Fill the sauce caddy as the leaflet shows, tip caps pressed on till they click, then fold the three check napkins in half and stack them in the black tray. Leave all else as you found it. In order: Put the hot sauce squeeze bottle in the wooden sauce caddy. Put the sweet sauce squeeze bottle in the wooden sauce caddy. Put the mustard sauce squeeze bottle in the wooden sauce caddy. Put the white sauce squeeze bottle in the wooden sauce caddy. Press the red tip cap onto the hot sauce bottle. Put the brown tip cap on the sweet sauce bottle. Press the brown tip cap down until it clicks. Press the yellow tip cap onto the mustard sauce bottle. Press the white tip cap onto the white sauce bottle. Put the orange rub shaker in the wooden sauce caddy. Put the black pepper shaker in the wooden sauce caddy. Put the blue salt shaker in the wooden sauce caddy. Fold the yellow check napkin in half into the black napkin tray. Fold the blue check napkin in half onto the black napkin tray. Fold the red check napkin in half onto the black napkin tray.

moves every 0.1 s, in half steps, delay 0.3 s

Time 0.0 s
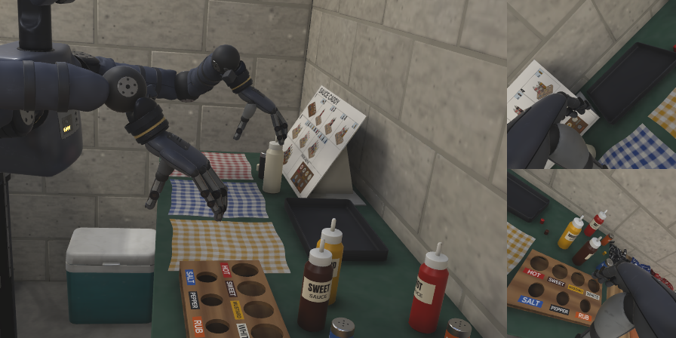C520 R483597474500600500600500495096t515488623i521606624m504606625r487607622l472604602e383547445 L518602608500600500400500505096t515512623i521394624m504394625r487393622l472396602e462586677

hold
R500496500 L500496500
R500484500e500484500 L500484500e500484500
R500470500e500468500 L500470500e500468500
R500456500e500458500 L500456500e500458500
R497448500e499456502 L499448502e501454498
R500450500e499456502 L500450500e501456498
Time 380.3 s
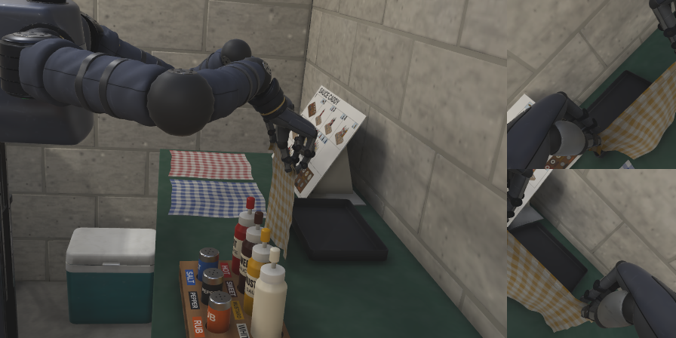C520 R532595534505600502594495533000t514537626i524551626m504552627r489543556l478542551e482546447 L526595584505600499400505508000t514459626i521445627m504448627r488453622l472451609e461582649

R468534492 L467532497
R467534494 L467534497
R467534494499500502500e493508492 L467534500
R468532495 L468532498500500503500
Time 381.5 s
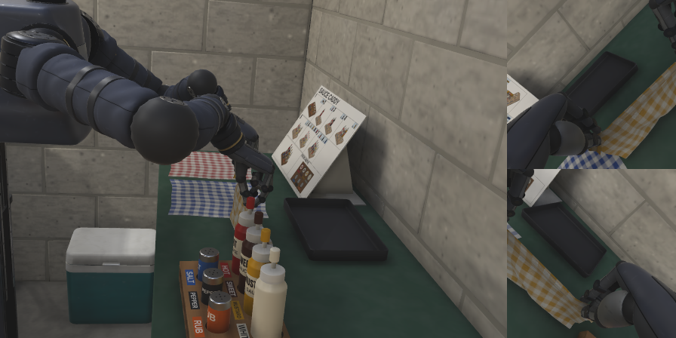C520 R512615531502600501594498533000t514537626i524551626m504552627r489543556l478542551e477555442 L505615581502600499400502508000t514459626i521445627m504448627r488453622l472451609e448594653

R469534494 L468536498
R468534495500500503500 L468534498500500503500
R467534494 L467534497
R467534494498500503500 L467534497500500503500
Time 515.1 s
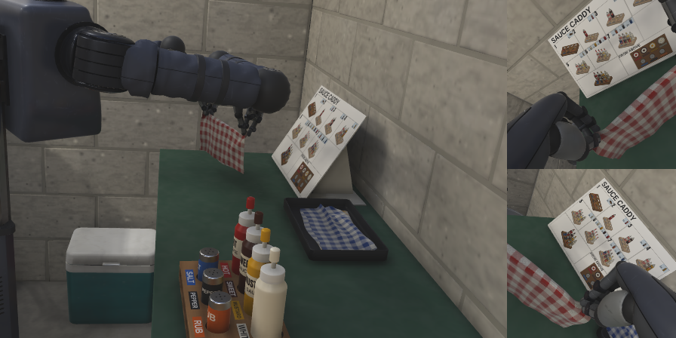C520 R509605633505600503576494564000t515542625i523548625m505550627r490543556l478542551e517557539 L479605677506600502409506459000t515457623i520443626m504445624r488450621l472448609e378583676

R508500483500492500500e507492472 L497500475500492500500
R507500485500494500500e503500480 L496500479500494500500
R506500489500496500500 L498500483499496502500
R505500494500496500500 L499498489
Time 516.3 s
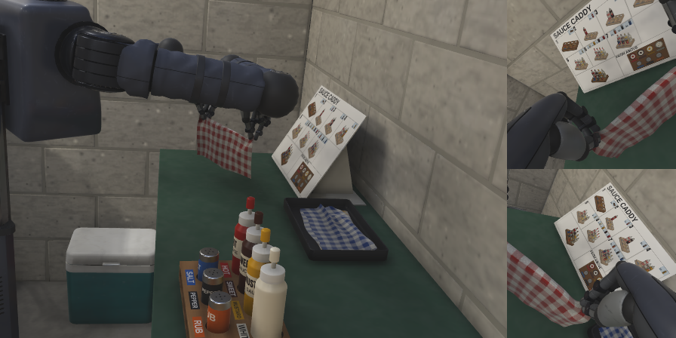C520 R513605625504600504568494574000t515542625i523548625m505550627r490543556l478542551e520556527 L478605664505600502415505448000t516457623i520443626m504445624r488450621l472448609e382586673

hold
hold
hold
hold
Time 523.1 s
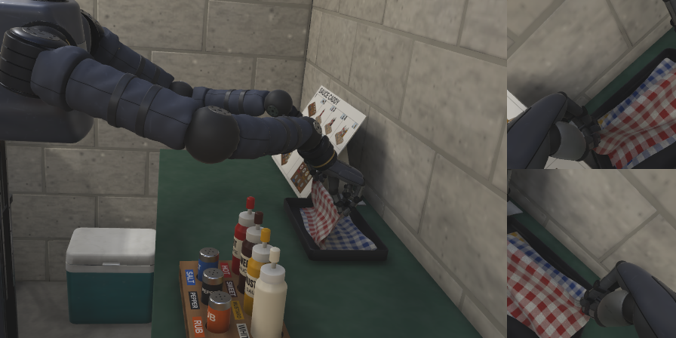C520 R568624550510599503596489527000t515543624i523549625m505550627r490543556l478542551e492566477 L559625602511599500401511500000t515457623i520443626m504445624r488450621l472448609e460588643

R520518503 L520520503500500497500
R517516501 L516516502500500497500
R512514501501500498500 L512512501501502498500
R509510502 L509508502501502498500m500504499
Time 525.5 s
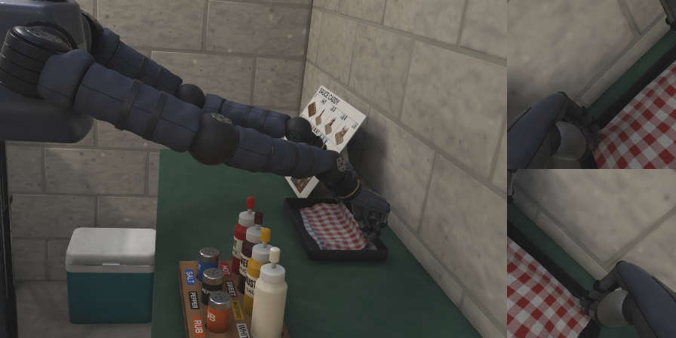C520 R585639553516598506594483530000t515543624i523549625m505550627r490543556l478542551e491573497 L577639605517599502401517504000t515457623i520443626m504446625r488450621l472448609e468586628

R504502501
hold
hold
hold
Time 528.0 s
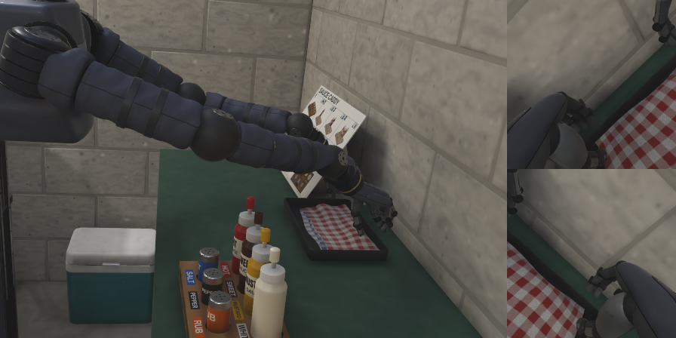C520 R585635552518598505594482530041t515519624i524575626m506575626r490540566l478539559e492571497 L577635605519598503402519504041t515481625i521425626m504425625r488424621l472422609e468586629

hold
hold
hold
hold
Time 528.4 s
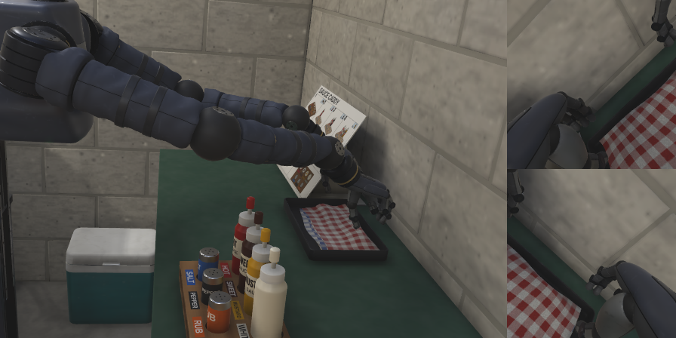C520 R583631552518598505594481530048t514516625i524578626m506578626r490540566l478539559e493569491 L575631605519598503402519504048t515485625i521422626m504422625r488422621l472420609e467585633

hold
R497498500
hold
hold
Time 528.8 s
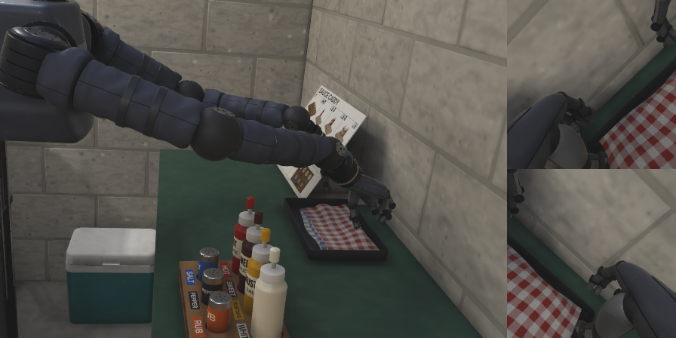C520 R583631552518598505594482530048t514516625i524578626m506578626r490540566l478539559e493569491 L575631604519598503402519504048t515485625i521422626m504422625r488422621l472420609e467585633

hold
R493492499t501498500i500502500m500502500 L491492498500500503500t500502500i500498500m500498500r500498500l500497500
R484486498500500503500 L481484498
R477478494499500504500 L473476499499500504500r500498500
R469474494498500506500t500499500 L466472501498500506500
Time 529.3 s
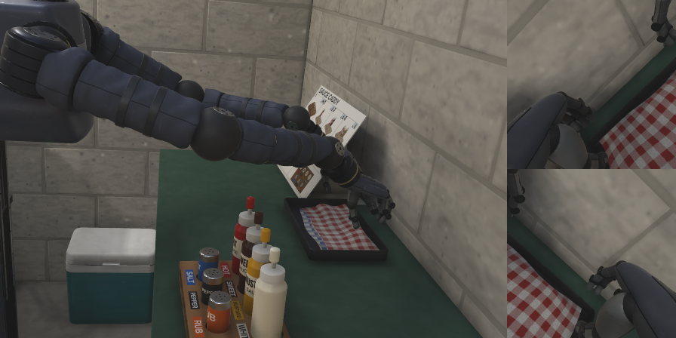C520 R583631552518598505594482530048t514516625i524578626m506578626r490540566l478539559e493569491 L575631604519598503402519504048t515485625i521422626m504422625r488422621l472420609e467585633

R461468492497500508500 L457466499497500508500
R453466491498500509500t500497500i500502500m500502500 L450464502495500509500t500502500i500498500m500498500r500498500l501498500
R446464491499500507500e499474453 L441464504497500508500
R440466489498500506500t500498500 L433466508499500507500m500498500
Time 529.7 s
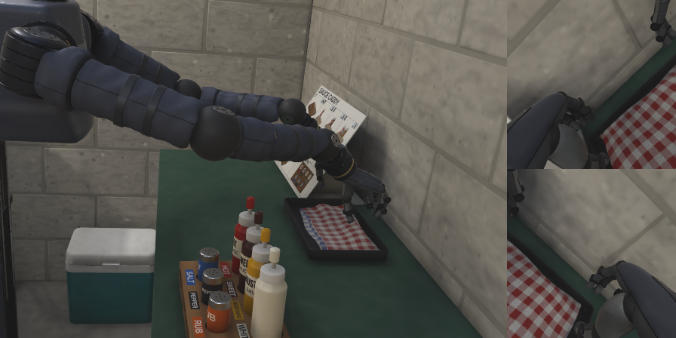C520 R579627552515599505594484530051t515514625i524580626m506580626r490540566l478539559e493567485 L570626604516599502401516504051t515486625i521420626m504420625r488419621l472417609e465585638

R436468488498500506500 L427470511
R432470490499502504500 L428472514499500504500
R432474490499502504500 L426476516499498504500
R432476490 L427474519499498504500
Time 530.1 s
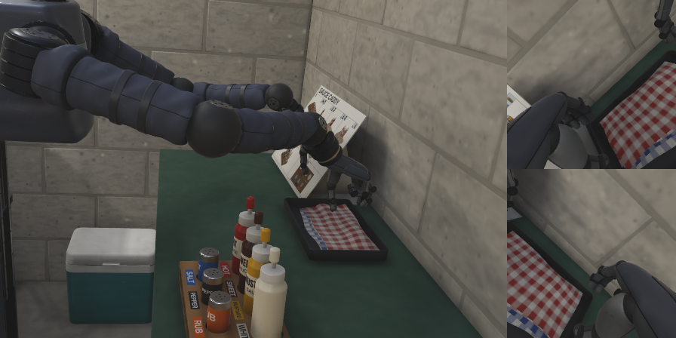C520 R567619549510599503595489530055t515511625i524582626m506582626r490540566l478539559e492562475 L557619605511599500401511503055t515488625i521418626m504418625r488418621l473415609e459586647

R432476490499502504500e489486463 L427476519
R433476488e491482470 L425476517501498506500e461486546
R433474488499502504500 L425476517
R433476491498500506500 L428476517499500504500
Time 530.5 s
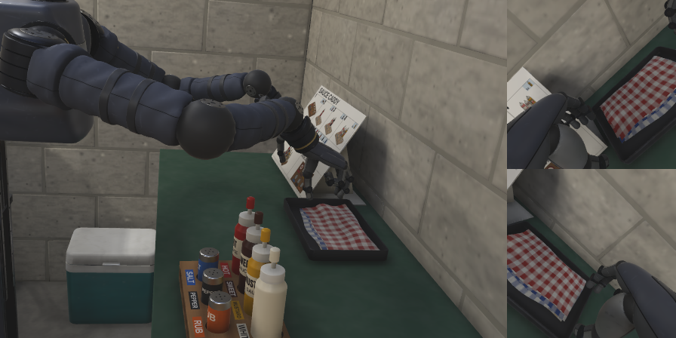C520 R553613547508600503595491529056t515511625i524582626m506582626r490540566l478539559e489560465 L541613608508600500400508502055t515488625i521418625m504418625r488418621l473415609e450586657

R441478491 L435478515499500504500
R448480492498502503500 L444482512
R457484494 L456484511500498503500
R467488494 L463488509
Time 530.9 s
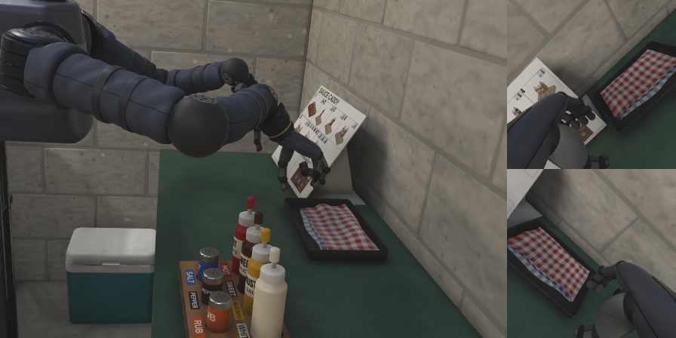C520 R538608545505600502596494528056t515511625i524582626m506582626r490540566l478539559e487557459 L525608612506600500400506501055t515488625i521418625m504418625r488418621l473415609e441584666

R477492497500500503500 L474492507
R484494498 L483494505
R491496498 L492496501
hold
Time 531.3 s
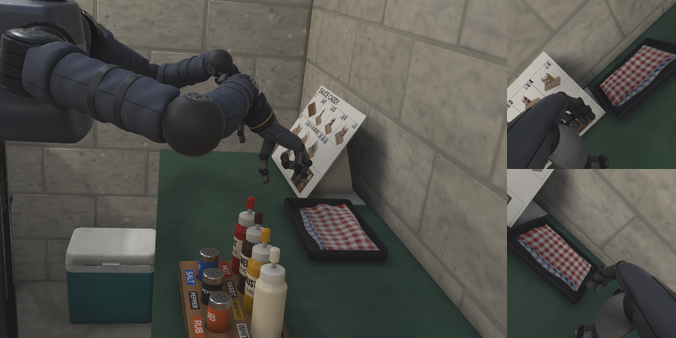C520 R528605543505600501596495527056t515511625i524582626m506582626r490540566l478539559e486556456 L515605614505600500400505500055t515488625i521418625m504418625r488418621l473415609e435582671

hold
hold
hold
hold
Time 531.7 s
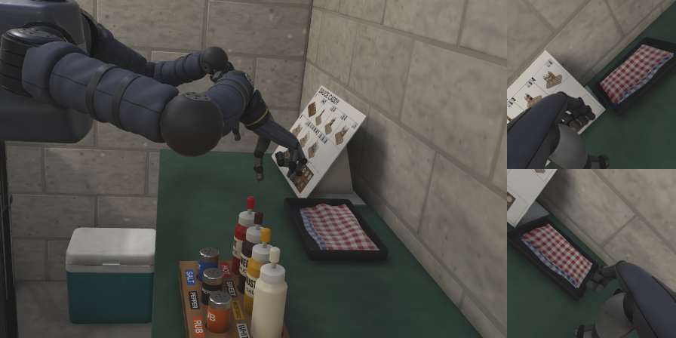C520 R526604543503600501596496527056t515511625i524582626m506582626r490540566l478539559e485556455 L512604615504600500400504500055t515488625i521418625m504418625r488418621l473415609e434581672

hold
hold
hold
hold
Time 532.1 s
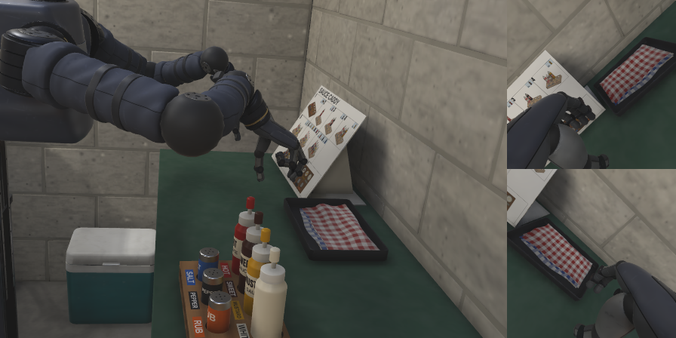C520 R526604543503600501596497527056t515511625i524582626m506582626r490540566l478539559e485556455 L512604615504600500400504500055t515488625i521418625m504418625r488418621l473415609e434581672

hold
hold
hold
hold
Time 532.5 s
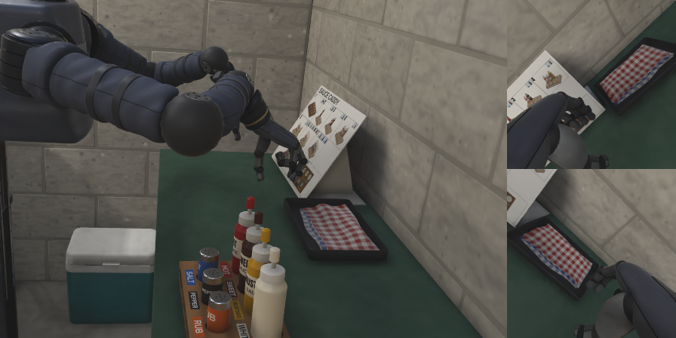C520 R526604543503600501596497527056t515511625i524582626m506582626r490540566l478539559e485556455 L512604615504600500400504500055t515488625i521418625m504418625r488418621l473415609e434581672

done
